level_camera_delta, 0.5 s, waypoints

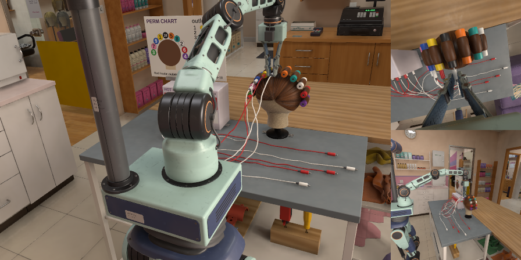R 274 387 1306, 2 100 3, 89 0 -45, 12. Base. Camera 702, -3 43 90, 100 8 0

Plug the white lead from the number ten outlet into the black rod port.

R506500513503500499488 B500500500
